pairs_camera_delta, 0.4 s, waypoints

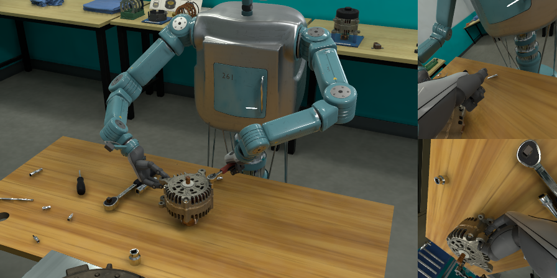R -134 118 1500, 87 22 -44, 2 87 49, 7, tips 19 37 123, 22 66 126, 4 53 121. L 99 128 1541, 17 84 52, 68 28 -68, 0, tips 54 -100 78, 24 -43 57, 5 -40 54. Base. Camera 958, -1 -87 -48

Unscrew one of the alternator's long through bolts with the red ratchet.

R: position x=+0 y=+4 z=+2 rotation rx=+0.2 ry=+0.0 rz=-0.1 grip=-7 thumb thumb_x=+5 thumb_y=+30 thumb_z=-16 index index_x=-2 index_y=-19 index_z=-6 middle middle_x=+0 middle_y=+0 middle_z=+0 | L: position x=-79 y=-17 z=+36 rotation rx=-0.7 ry=-36.1 rz=-20.3 thumb thumb_x=+0 thumb_y=+0 thumb_z=+0 index index_x=+0 index_y=-4 index_z=-2 middle middle_x=-1 middle_y=-6 middle_z=-2 | base forward=+0 left=+0 turn_left=+0.0
